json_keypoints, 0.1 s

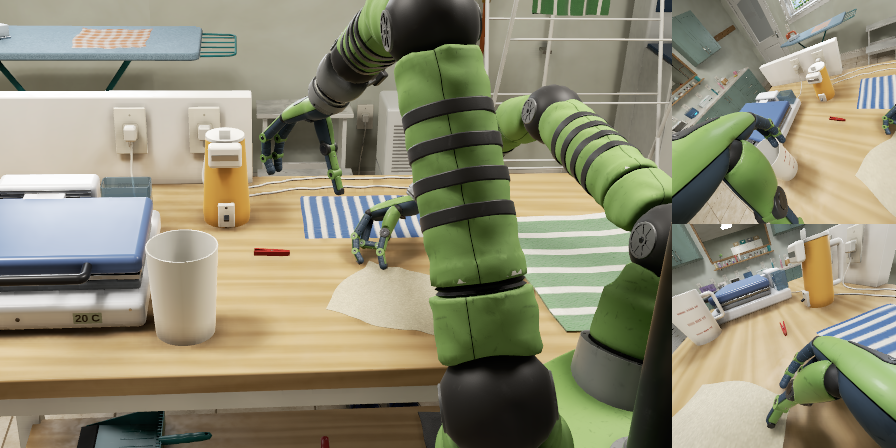R 702 -418 15, -23 67 -71, 97 25 -7, 18, tips 16 18 147, 16 69 144, 6 32 82. L 627 -115 315, 0 0 -100, -100 0 0, 118, tips 15 27 141, 23 -110 144, 6 -110 144. Camera -303 963 923, 56 -70 -44, -77 -64 3
{"right": {"points": [729.7, -498.8, 99.5, 684.1, -423.2, 16.1, 720.8, -413.7, 13.3], "thumb": [16.5, 17.7, 146.6], "index": [16.0, 69.0, 143.7], "middle": [6.4, 32.4, 81.9]}, "left": {"points": [626.8, -115.3, 435.3, 557.5, -115.1, 315.4, 695.6, -115.1, 315.1], "thumb": [15.1, 27.5, 140.9], "index": [23.2, -110.2, 143.8], "middle": [6.1, -110.3, 143.7]}}

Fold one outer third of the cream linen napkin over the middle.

{"right": {"points": [730.5, -496.8, 97.5, 684.4, -421.3, 14.2, 721.0, -411.7, 11.2], "thumb": [15.1, 16.8, 146.5], "index": [14.2, 66.9, 145.1], "middle": [7.1, 33.3, 81.3]}, "left": {"points": [626.6, -115.5, 435.2, 557.5, -115.3, 315.2, 695.6, -115.4, 315.1]}}
